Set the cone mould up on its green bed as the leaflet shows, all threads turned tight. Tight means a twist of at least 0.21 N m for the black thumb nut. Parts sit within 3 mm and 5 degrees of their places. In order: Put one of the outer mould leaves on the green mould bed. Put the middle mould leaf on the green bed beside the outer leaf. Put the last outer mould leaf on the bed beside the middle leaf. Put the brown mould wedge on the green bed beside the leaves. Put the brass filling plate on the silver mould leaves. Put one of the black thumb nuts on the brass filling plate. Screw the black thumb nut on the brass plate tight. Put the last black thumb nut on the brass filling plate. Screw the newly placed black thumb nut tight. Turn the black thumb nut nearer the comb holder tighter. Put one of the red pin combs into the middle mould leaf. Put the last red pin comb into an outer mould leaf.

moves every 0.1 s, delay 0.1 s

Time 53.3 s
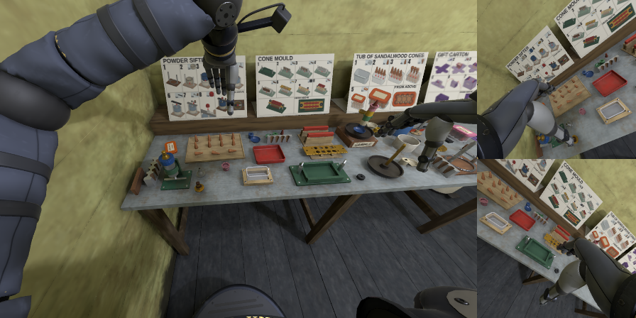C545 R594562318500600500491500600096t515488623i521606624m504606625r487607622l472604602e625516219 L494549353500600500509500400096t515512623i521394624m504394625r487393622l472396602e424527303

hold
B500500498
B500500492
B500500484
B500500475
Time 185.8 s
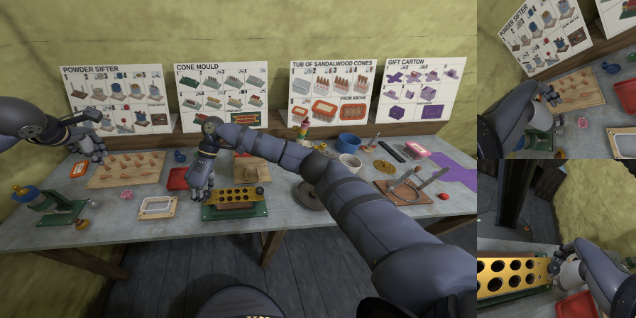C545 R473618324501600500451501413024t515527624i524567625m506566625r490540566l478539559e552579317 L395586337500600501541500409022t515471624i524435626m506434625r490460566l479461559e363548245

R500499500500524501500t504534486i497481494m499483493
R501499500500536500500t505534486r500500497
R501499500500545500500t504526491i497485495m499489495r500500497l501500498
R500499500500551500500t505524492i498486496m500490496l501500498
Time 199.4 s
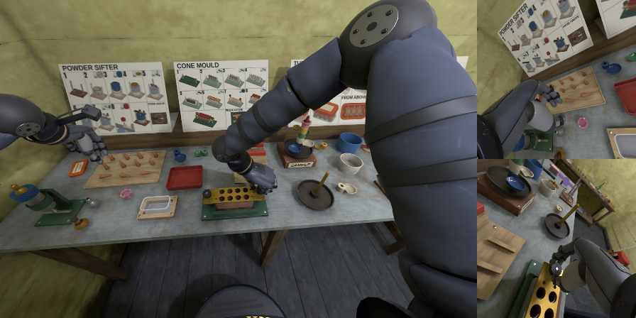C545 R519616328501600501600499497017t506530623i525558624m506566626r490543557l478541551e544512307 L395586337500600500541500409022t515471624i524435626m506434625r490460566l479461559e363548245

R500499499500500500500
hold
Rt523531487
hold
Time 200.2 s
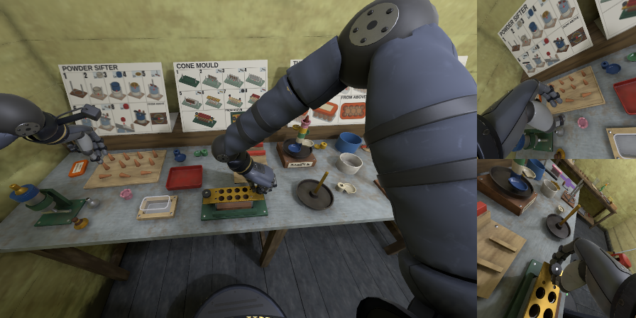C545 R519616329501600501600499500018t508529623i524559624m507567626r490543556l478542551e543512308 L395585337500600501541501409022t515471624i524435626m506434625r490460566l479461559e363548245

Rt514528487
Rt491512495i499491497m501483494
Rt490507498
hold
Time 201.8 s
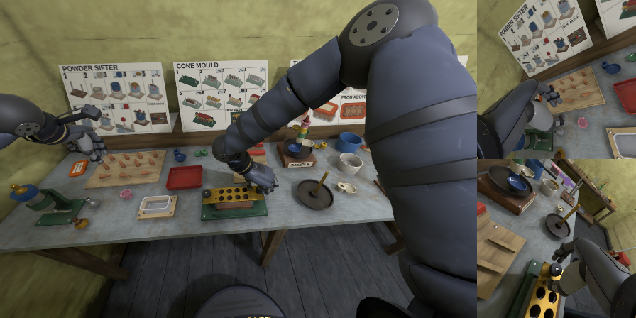C545 R519616329500600501600500498039t514518624i523573626m506573625r490541564l478539559e543512308 L395585337500600501541500409022t515471624i524435626m506434625r490460566l479461559e363548245

hold
Rr500499501
hold
R500499500t500498500i500502500m500502500
R500494498499503500500e506501502
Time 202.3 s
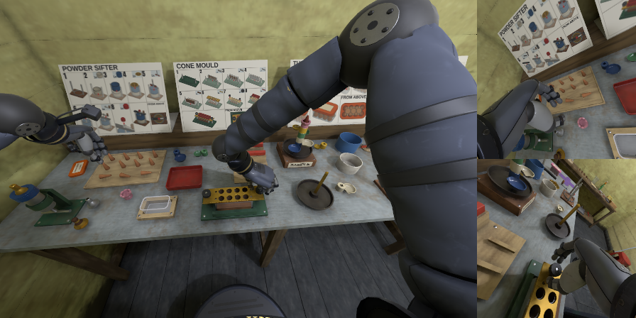C545 R519616329500600501600500498036t515521624i524572625m506573625r490540566l478539559e544512308 L395585337500600501541501409022t515471624i524435626m506434625r490460566l479461559e363548245

R500490496e509499501
R501490500499498500500e512501502
R500492507500493500500e513505504
R500496515500487500500e517511508
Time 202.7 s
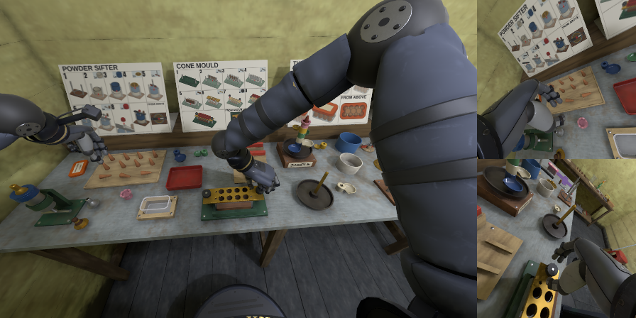C545 R519613328501600500600499497039t515520624i524574625m506575625r490540566l478539559e547512308 L395585337500600501541500409022t515471624i524435626m506434625r490460566l479461559e363548245

R499498521500480500500e520516510
R499500527500475500500e524521512
R498500531500471500500e528524512
R498501533500469501500e530525510
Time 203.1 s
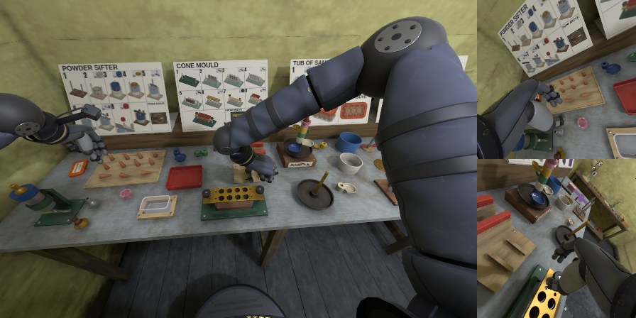C545 R519611337501600500597500524039t515520624i524574625m506575625r490540566l478539559e556518312 L395585337500600501541501409022t515471624i524435626m506434625r490460566l479461559e363548245

R498502534500468501500e526517505
R499502534501467501500
R498501535501467500500
R498501534500467500500
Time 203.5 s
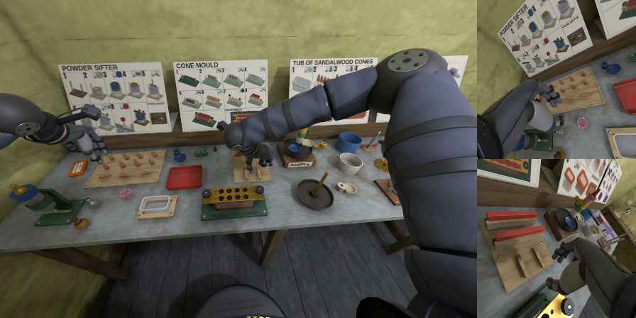C545 R518612351500600499575501566039t515520624i524574625m506575625r490540566l478539559e566525314 L395585337500600501541500409022t515471624i524435626m506434625r490460566l479461559e363548245

R498501534500467501500e519503498
R498502534501468501500e522510499 L500500500
R498502533501469501500e524517500
R499503529500472501500
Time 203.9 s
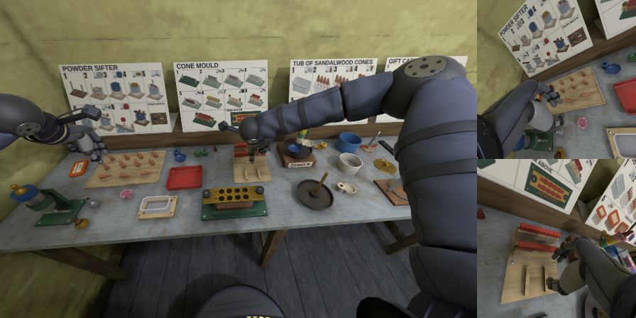C545 R517613366500600499537501593039t515520624i524574625m506575625r490540566l478539559e574528314 L395585337500600501541501409022t515471624i524435626m506434625r490460566l479461559e363548245

R499502526500476501500
R498504519501482501500
R498505513501488501500
R499504506500493501500
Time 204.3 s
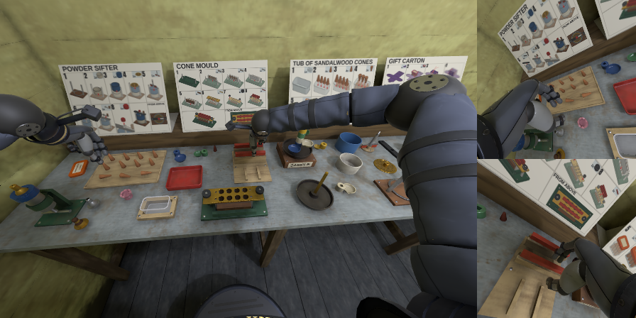C545 R517614377501600499502501600039t515520624i524574625m506575625r490540566l478539559e580534314 L395585337500600501541501409022t515471624i524435626m506434625r490460566l479461559e363548245

R500501503
hold
R500500500
hold
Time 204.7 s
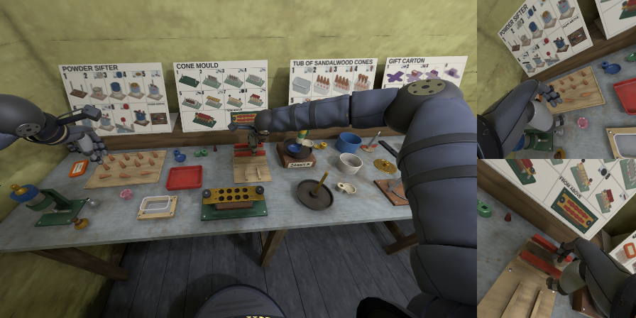C545 R517615379500600499496501600039t515520624i524574625m506575625r490540566l478539559e581535314 L395585337500600501541501409022t515471624i524435626m506434625r490460566l479461559e363548245

hold
R496499502501499500500
R493498504502497500500
R494499503
R497500501
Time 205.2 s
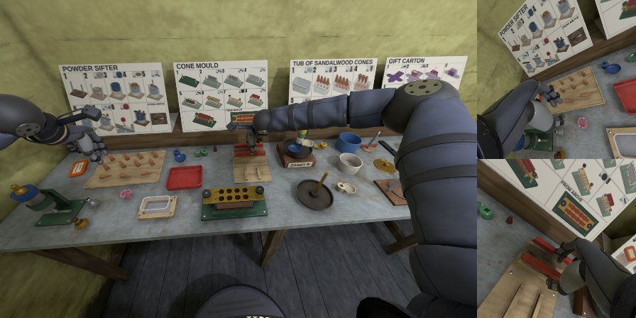C545 R515615380500600500494500600039t515520624i524574625m506575625r490540566l478539559e580536315 L395585337500600501541501409022t515471624i524435626m506434625r490460566l479461559e363548245

hold
hold
hold
R500504499499499499500t500505500i500496500m500495500
R501508499
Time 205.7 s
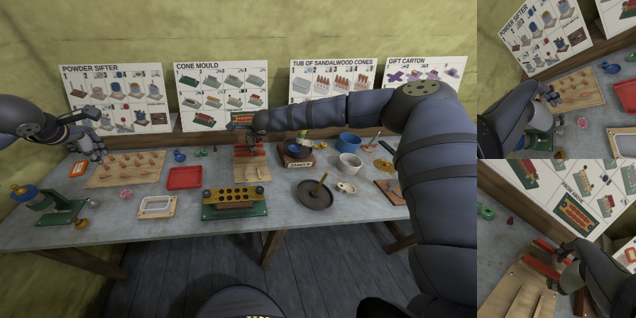C545 R514615380500600500493500600039t515520624i524574625m506575625r490540566l478539559e580536315 L395585337500600501541501409022t515471624i524435626m506434625r490460566l479461559e363548245

R501512500i500496500m500495500
R501512500t500503500i500496500m500495500
R500510500t500503500i500496500m500495500
R500507500t500503500i500496500m500495500e499501500
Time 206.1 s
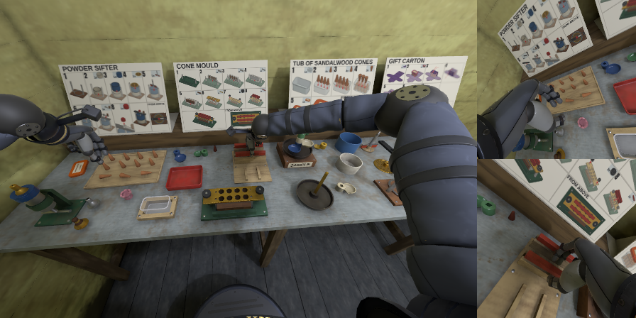C545 R515620380501600500493501600028t515525624i524568625m506568625r490540566l478539559e579538315 L395585337500600501541501409022t515471624i524435626m506434625r490460566l479461559e363548245

Rt500503500i500496500m500495500e498499500
Rt500504500i500496500m500495500
Ri500496500m500495500
Rt500504500i500496500m500495500
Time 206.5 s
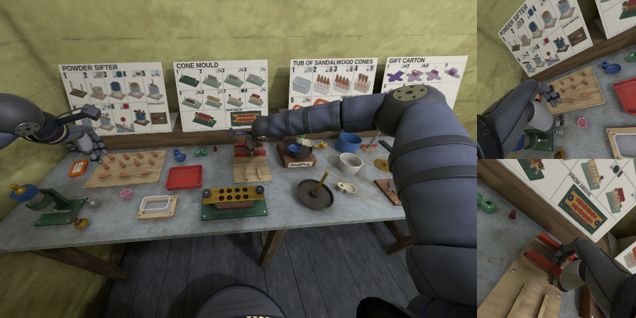C545 R515621380501600500493500600018t515529624i524563625m506561625r490540566l478539559e578538316 L395585337500600501541501409022t515471624i524435626m506434625r490460566l479461559e363548245

Rt500504500i500496500m500495500
Rt500504500i500496500m500499500
Rt500499500i500495500
Ri499495500m500500499
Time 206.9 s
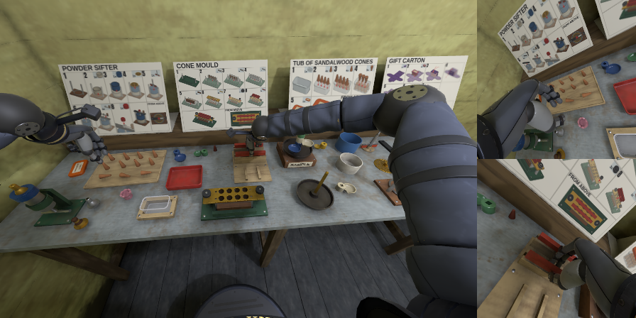C545 R515621380501600500493500600012t515532624i524559625m506559626r490540566l478539559e578538316 L395585337500600501541501409022t515471624i524435626m506434625r490460566l479461559e363548245

Rt500506498i499498499m500495498
Rt501514496i498496497m499492497r500500497l501500498
R500499499t502519494i498493496m499490496
R500492500t502517495r500500497l501500497
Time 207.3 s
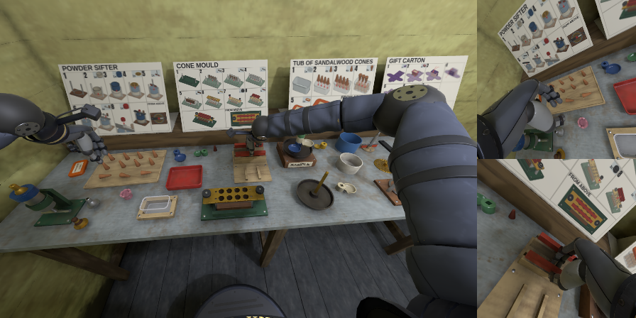C545 R515621380501600500493500600010t515533624i523558625m506558625r490540564l479539558e578538316 L395585337500600501541500409022t515471624i524435626m506434625r490460566l479461559e363548245

R500483500r500500497
R500474498l500500498
R498469494t501516495r500500497l500500498e505483494
R493473480e504480493
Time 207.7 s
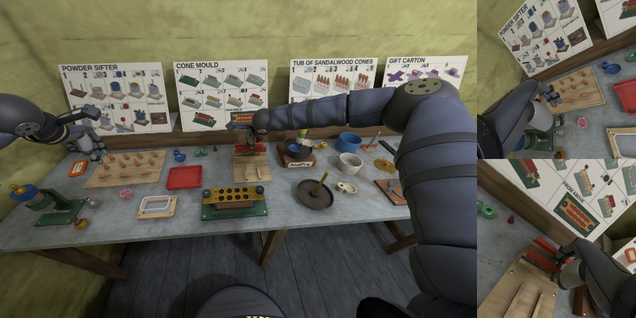C545 R514613379500600500493500600009t515533624i523558625m506557625r491540561l479539555e580535315 L395585337500600501541500409022t515471624i524435626m506434625r490460566l479461559e363548245

R487481466i499493498r500500497l500501498e503481493
R484489456500500501500e501484494
R483494453r499501498l500501498
R483496452
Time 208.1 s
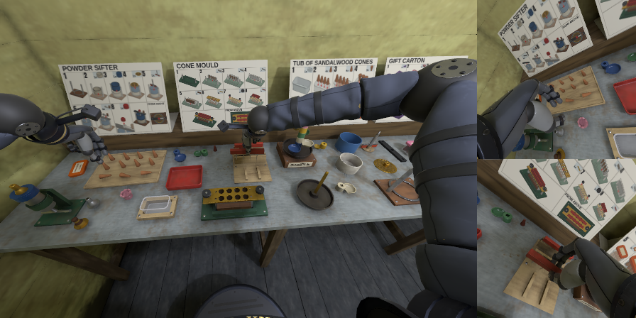C545 R509606364500600500493500600009t515533624i523558625m506557625r491540558l479540553e581528312 L395585337500600500541500409022t515471624i524435626m506434625r490460566l479461559e363548245

R482497452
R483497453r500501499l500501499e487489499
R483497455e484488500
R485497459e484491500
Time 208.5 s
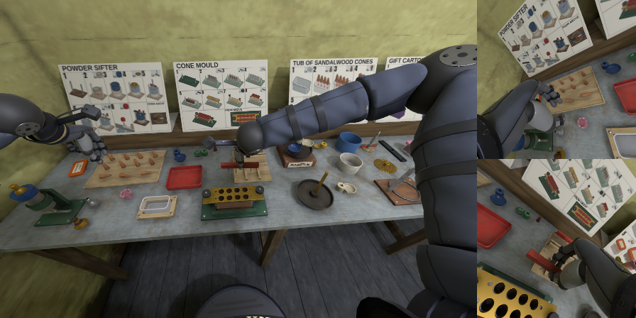C545 R501604344500600500493500600009t515533624i523558625m506557625r490541557l478541552e578523311 L395585337500600500541500409022t515471624i524435626m506434625r490460566l479461559e363548245

R488498466t500516495r500502499l500500499e485494501
R491502475e487497502
R494505484
R497505491
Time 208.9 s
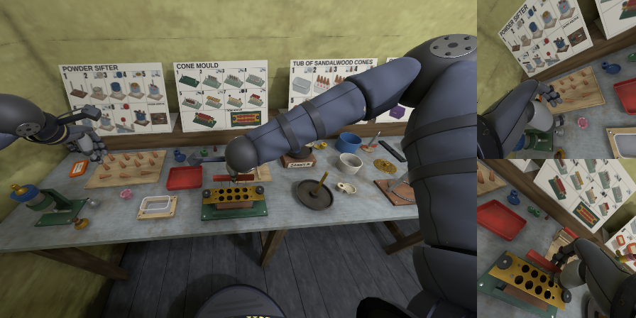C545 R496604331500600500493500600009t515533624i523558625m506557625r490543556l478542551e572521312 L395585337500600501541501409022t515471624i524435626m506434625r490460566l479461559e363548245

hold
hold
R500500500
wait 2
R501500500498497501500
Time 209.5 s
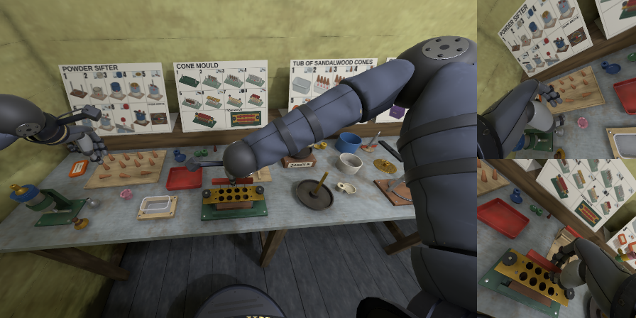C545 R496605330500600500493500600009t515533624i523558625m506557625r490543556l478542551e570521312 L395585337500600501541500409022t515471624i524435626m506434625r490460566l479461559e363548245

R501501501496495501500
R501502501497497501500
R500504500
R500509499
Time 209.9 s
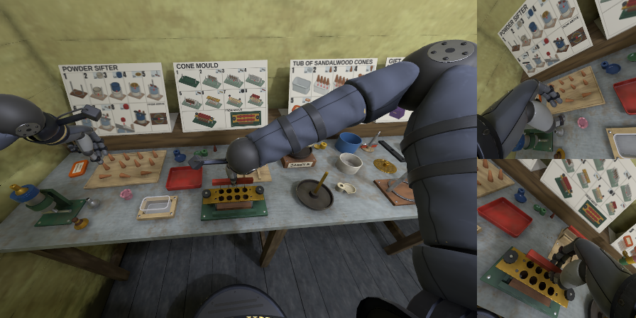C545 R496606330498600496489504599009t515533624i523558625m506557625r490543556l478542551e573522312 L395585337500600501541501409022t515471624i524435626m506434625r490460566l479461559e363548245

R500515499
R500518500
R500517500
R500510500
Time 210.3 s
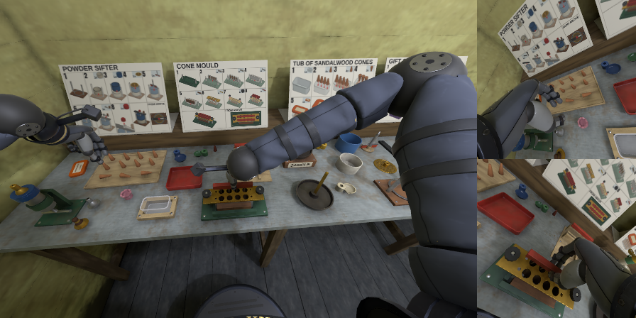C545 R496612330499600496488504599009t515533624i523558625m506557625r490543556l478542551e572526314 L395585337500600501541501409022t515471624i524435626m506434625r490460566l479461559e363548245

R500504500i499494498m500490495
hold
hold
hold
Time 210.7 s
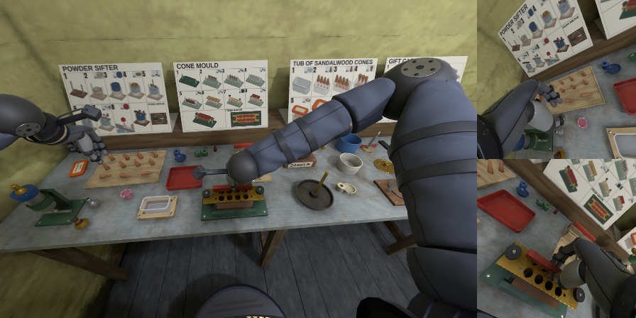C545 R496614330498600496489504599009t515533624i523558625m507557625r490543556l478542551e571528315 L395585337500600501541501409022t515471624i524435626m506434625r490460566l479461559e363548245

hold
R501500500
R501501500500499501500
R501502500
R501503500500500500500e499500500
R500505500e495499500
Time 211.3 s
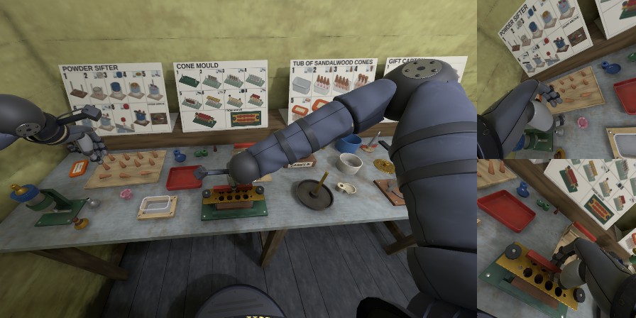C545 R496615330498600496488504599009t515533624i523558625m507557625r490543556l478542551e572529315 L395585337500600501541501409022t515471624i524435626m506434625r490460566l479461559e363548245

R499504500e497501501
R500504500
R501503500
hold
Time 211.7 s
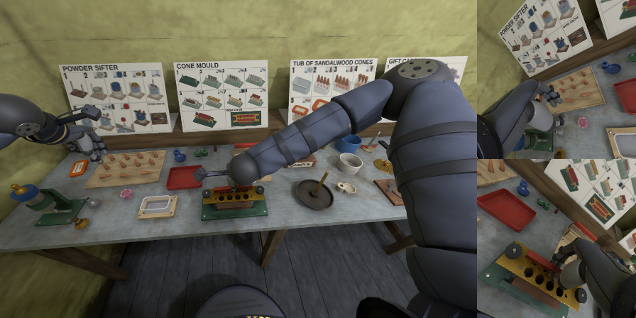C545 R496616330498600496488503599009t515533624i523558625m507557625r490543556l478542551e571528315 L395585337500600501541501409022t515471624i524435626m506434625r490460566l479461559e363548245

hold
R501500500500500502500
R502498499499501504500
R502497499499501505500
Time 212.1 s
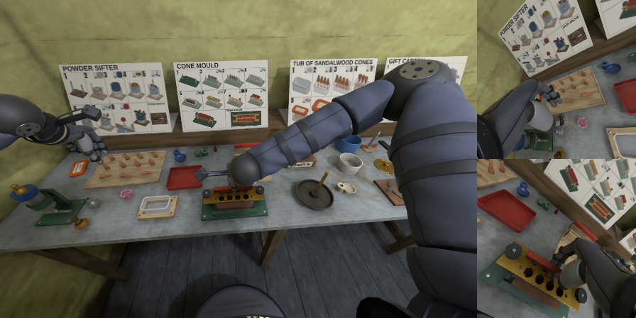C545 R496616330496600496488503599009t515533624i523558625m507557625r490543556l478542551e572529315 L395585337500600501541500409022t515471624i524435626m506434625r490460566l479461559e363548245

R501496499500500505500
Rt499516494i500495498m498490495
R500499500
hold
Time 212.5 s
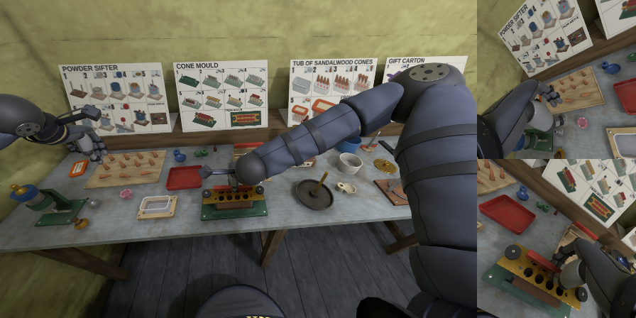C545 R496615329491600496488503599009t515533624i524558625m506557625r490543556l478542551e575530314 L395585337500600501541501409022t515471624i524435626m506434625r490460566l479461559e363548245

hold
hold
R500499500
R499499500501500498500
R498499500501500497500
